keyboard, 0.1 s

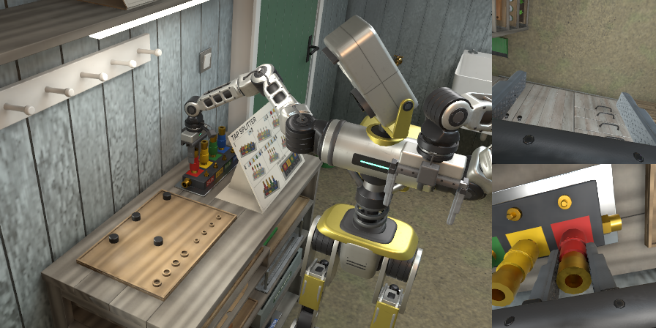R -138 934 1604, 0 100 0, -44 0 -90, 30. L 367 545 789, 0 100 0, 90 0 -44, 110. Base. Camera 1857, 3 51 86, 100 -6 0

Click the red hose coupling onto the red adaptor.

R> f2 z12
